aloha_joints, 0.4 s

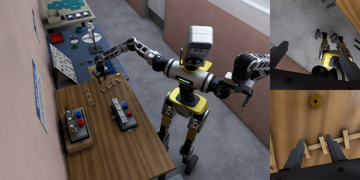R joints 83 110 -104 78 -83 70 -110, 181 -675 926, 0 0 -100, -97 23 0, 47. L joints 9 143 26 92 -30 112 -156, 273 296 1380, 0 0 -100, 0 -100 0, 110. Torso joints 469. Base. Camera 1062 353 2097, -56 -44 -70, -59 80 -3
[0.154, 2.502, 0.456, 1.606, -0.519, 1.948, -2.726, 1.00, 1.441, 1.922, -1.809, 1.361, -1.445, 1.230, -1.927, 0.42, 0.469, 0.000, 0.000, 0.000]

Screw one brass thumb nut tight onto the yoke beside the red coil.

[0.150, 2.510, 0.460, 1.588, -0.516, 1.960, -2.731, 1.00, 1.470, 1.814, -1.956, 0.968, -1.261, 1.187, -2.297, 0.42, 0.465, 0.000, 0.000, 0.000]
